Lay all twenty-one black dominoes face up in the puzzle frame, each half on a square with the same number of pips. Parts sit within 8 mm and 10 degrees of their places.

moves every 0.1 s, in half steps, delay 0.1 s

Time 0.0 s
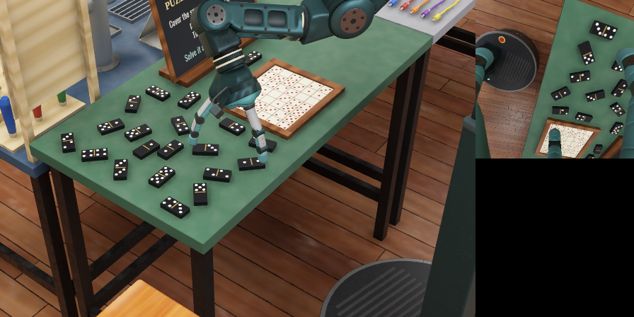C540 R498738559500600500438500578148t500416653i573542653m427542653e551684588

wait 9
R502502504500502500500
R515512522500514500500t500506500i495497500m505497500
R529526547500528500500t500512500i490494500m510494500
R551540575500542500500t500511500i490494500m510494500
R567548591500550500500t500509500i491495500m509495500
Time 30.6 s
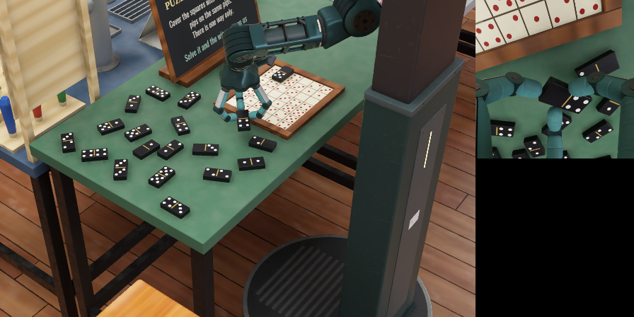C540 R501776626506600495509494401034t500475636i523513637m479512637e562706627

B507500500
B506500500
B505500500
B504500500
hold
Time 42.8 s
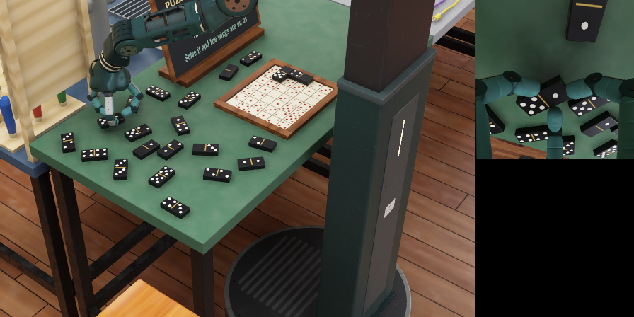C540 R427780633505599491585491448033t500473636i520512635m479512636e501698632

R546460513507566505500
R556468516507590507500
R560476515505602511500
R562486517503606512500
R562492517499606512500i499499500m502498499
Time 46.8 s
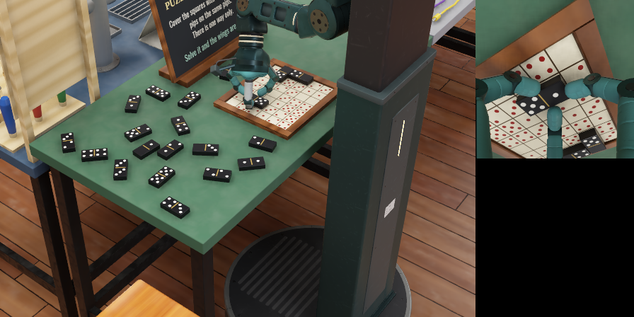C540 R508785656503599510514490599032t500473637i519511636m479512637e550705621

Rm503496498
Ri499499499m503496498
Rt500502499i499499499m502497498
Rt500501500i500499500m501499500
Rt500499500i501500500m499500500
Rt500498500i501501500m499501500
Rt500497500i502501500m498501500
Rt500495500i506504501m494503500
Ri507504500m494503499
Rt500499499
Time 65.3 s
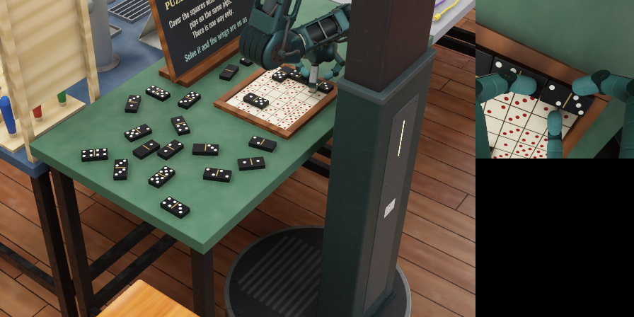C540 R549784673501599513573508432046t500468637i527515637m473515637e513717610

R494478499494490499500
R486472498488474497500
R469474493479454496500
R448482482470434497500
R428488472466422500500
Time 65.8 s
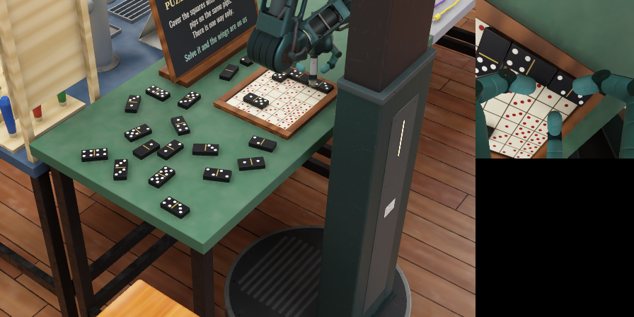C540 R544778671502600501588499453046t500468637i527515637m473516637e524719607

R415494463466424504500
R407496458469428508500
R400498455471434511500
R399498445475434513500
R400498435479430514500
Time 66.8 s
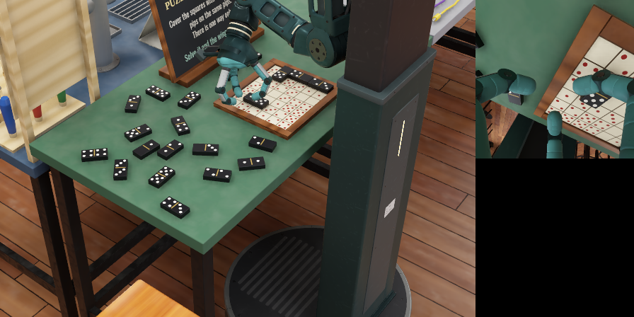C540 R499776635511595471557517580046t500468637i527515637m473516637e553722623

R462500379498430532500
R465500383501438530500
R463498385503442530500
R459498384507444525500
R454496380510444521500
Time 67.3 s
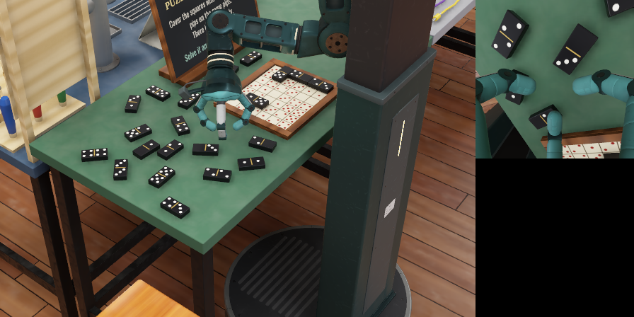C540 R489776604502598479493521598046t500468637i527515637m473516637e551723634

R448494377512442519500
R444492376514440513500
R440492376515440506500
R434492379516440502500
R442492396514446500500
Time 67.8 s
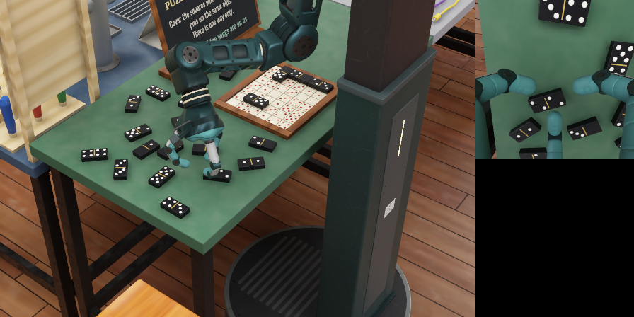C540 R475774572498600493441504581046t500468637i527515637m473516637e519721620

R457492424510460499500
R477494456504476498500
R490496483
R500498498498498500500
hold
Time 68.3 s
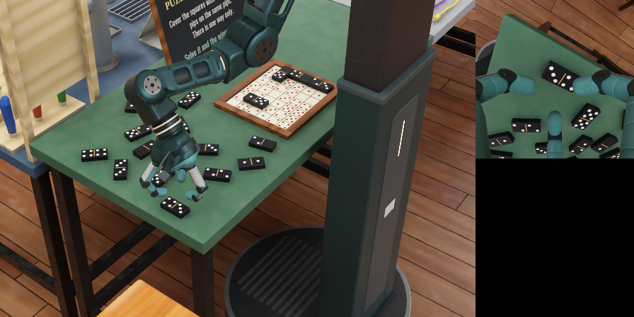C540 R467773557500600500422500563046t500468637i527515637m473516637e506713608

hold
R500526500
R500550500
R500556502502500500500
R500548502
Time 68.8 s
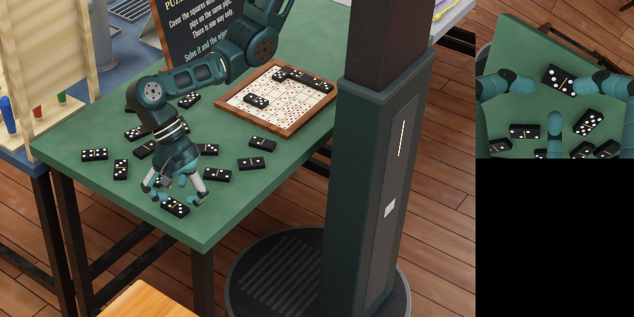C540 R468780557500600500422500563046t500468637i527515637m473516637e506713608

R500532500
R500516500
R500506500
hold
hold
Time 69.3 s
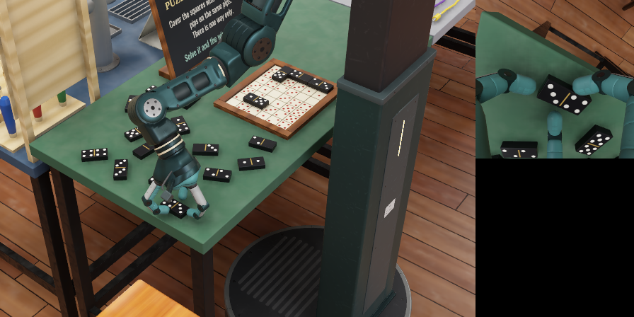C540 R468786557500600500422500563046t500468637i527515637m473516637e505712607

Rt500502500i497498500m503499500
Rt500507500i492496500m507496500
Rt500511500i489494500m511494500
Rt500512500i489494500m511494500
Rt500510500i499500499m501500499
Rt500498498i496498496m504498496
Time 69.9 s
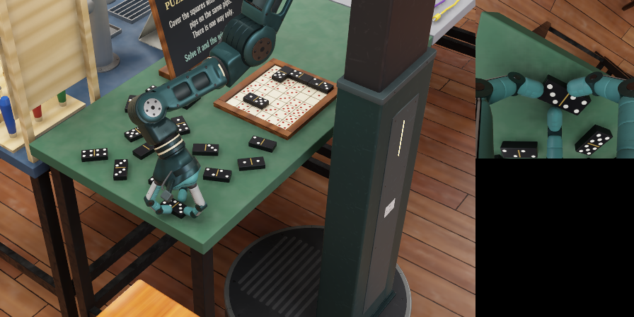C540 R468786557500600500422500563031t500478638i521512639m478513639e505712607

R500500500
R500490502
R503478506
R506470513t500499500
R511466523500498502500
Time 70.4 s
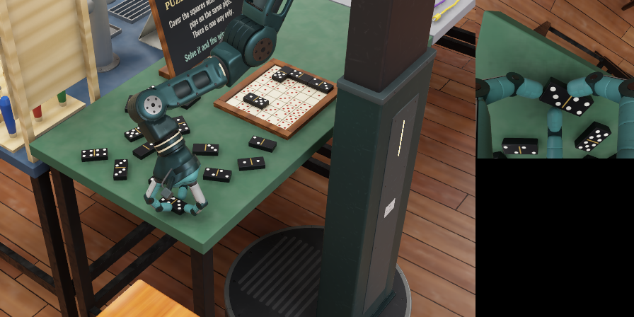C540 R468783558500600500422500563033t500476635i521512637m478513637e507714609

R515466545499492512500
R520468570497482525500
R529470597498474536500
R533472617499468544500
R531478627503466546500
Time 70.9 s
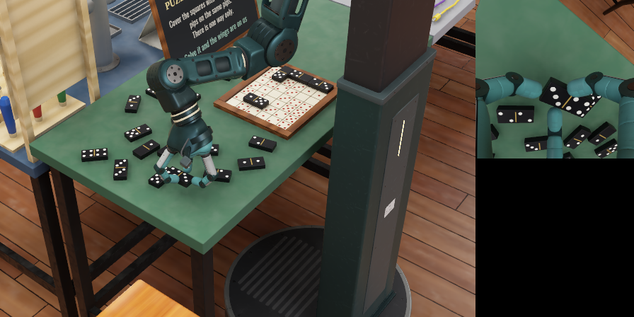C540 R472774576479598496415484551034t500475635i521512637m478513637e528723626

R525486630509466545500
R515492631515466541500
R507496630520464536500
R501498629525460529500
R499500631531458521500
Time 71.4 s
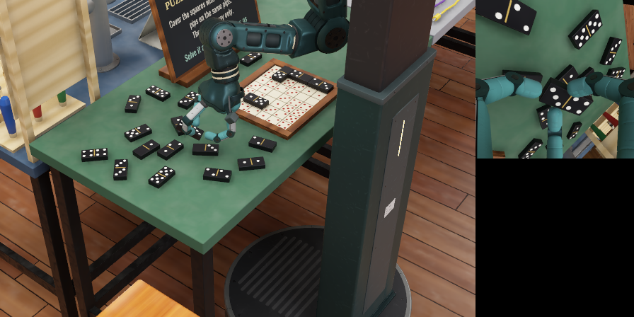C540 R476771611447585492416449519033t500475635i521512637m478513637e555723638

R501502633535454510500
R507504632538452500500
R521506628535454490500
R536506625532458480500
R557506614525468473500
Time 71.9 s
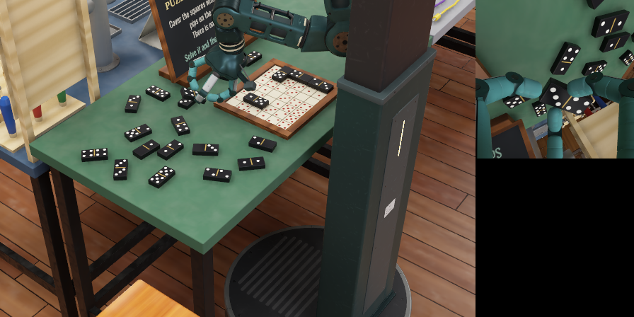C540 R478771645448585492420449468034t500475635i521512637m478513637e557722629

R576508604517480470500
R591510592511490469500
R598508583509494469500
R600506581508488467500
R600508583506478465500
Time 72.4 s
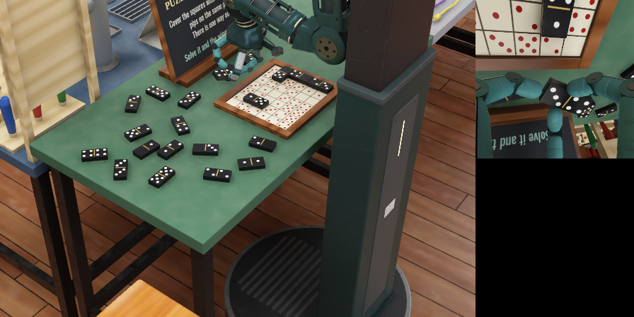C540 R501773671473596496417475451034t500475635i521512637m478513637e551723623

R597512588504462463500
R588518585502452462500
R566524563500456468500
R541526538500468478500
R520516516501482488500
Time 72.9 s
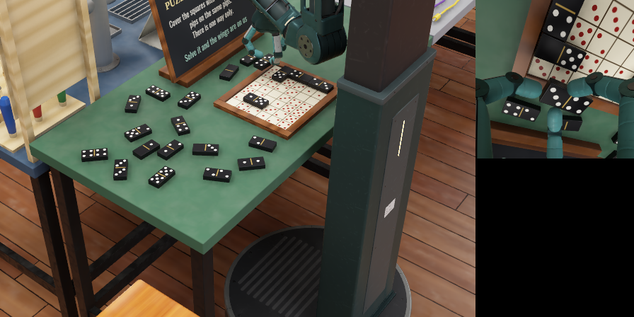C540 R523778690504600493434497425034t500475635i521512637m478513637e544724625

R506506503
hold
R500500500500500500500
hold
hold
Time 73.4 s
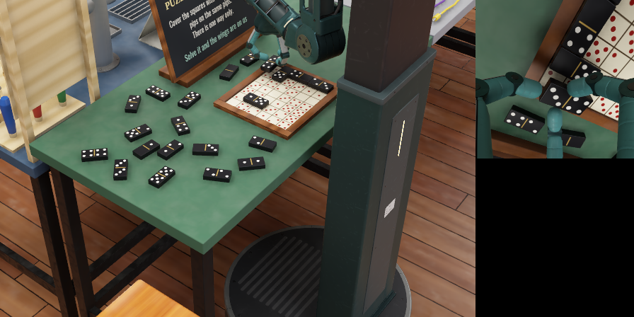C540 R524779691507600494438499421034t500475635i521512637m478513637e544724625

hold
R500506502493500509500
R502510504487502514500
R502514504491502511500
R502516502
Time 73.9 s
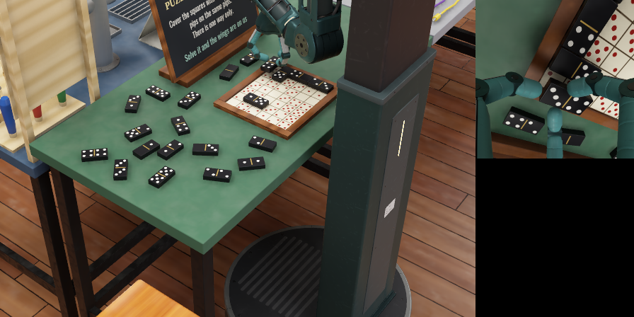C540 R524780692501599488438491422034t500475635i521512637m478513637e543724626

R504512498
R504506496
R504506496
R502508500
R500508502
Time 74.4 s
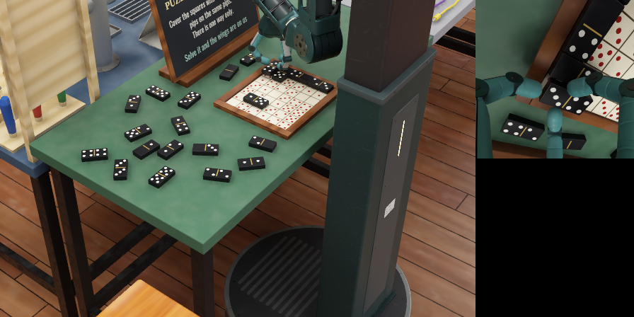C540 R525783691500599488438490422034t500475635i521512637m478513637e543724625

R500506504
hold
hold
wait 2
Rt500499500i497498498m504498498
Rt500497501i501500499m500500499
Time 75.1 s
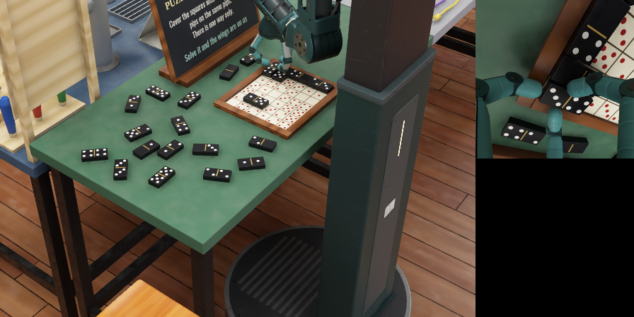C540 R525784692500599488438490422034t500475635i521512637m478513637e543724626

Rt500495501i504503500m497502499
Rt500494501i506503500m495503499
Rt500496500
hold
R500496500
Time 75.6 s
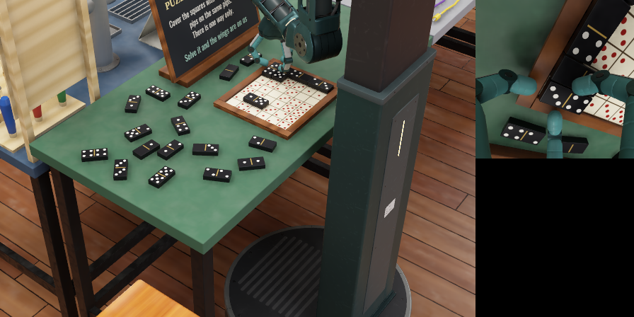C540 R525784692500599488438490422046t500469636i527515637m473516636e543724626

R500488500
R493478493500498500500
R481470478500496500500
R459468454500492504500
R430468429499490508500
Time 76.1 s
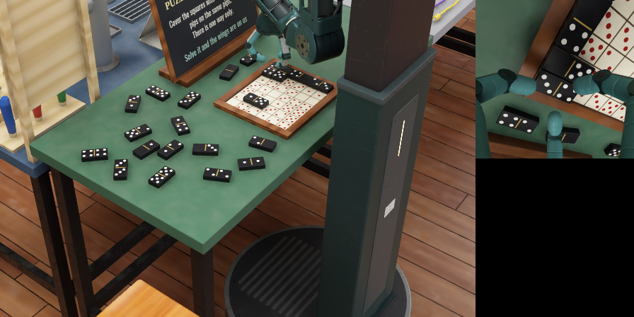C540 R521778687499599488440490420047t500468636i527516637m473516636e545723623

R410472418497488508500
R402480415497486508500
R398488417495486513500
R396494419494486515500
R395496423494484515500
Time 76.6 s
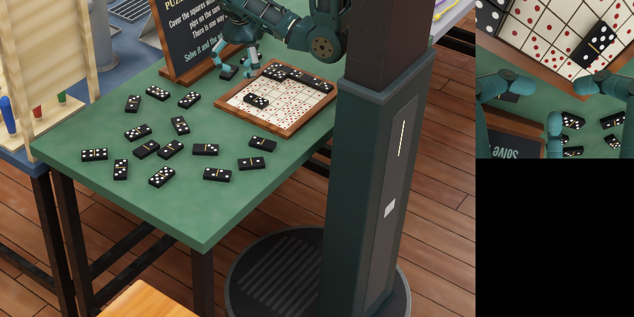C540 R495773664492599486452484414047t500468636i527516637m473516636e550723628

R391498428495484513500
R386500436497484512500
R381500447501482510500
R375500466505478506500
R370500489510476499500
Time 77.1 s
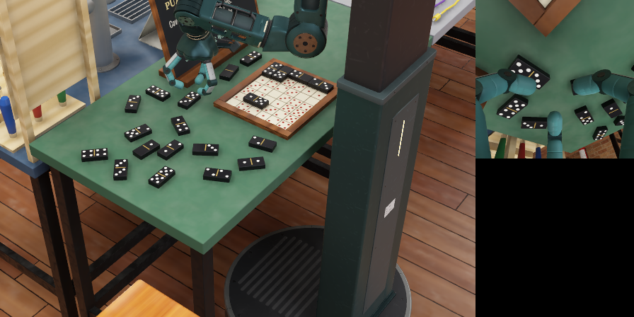C540 R465773648487598485469482407047t500468636i527516637m473516636e532724634

R371498513513474494500
R373498535519474488500
R394500544519478486500
R424502541515482488500
R459502527509490495500
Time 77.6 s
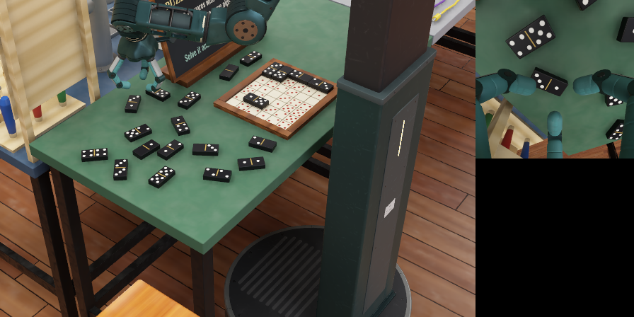C540 R436774656499600498488498401047t500468636i527516637m473516636e500715636

R485500514506496499500
hold
hold
R500500500
R498514500
